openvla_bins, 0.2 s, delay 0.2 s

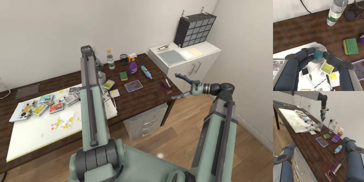R 240 -29 683, -86 -11 50, 26 -94 24, 126, tips 0 -75 146, 12 74 147, -12 74 147. L -327 -197 947, -5 24 97, 99 -9 7, 18, tips 0 19 146, 12 -16 146, -12 -17 147. Camera 791, 0 -63 -78

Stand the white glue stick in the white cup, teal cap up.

128 128 128 128 128 128 255 128 128 128 128 128 128 128 128 128 128 139 142 126 128 128 6 128 128 128 128 128 128 128 128 128
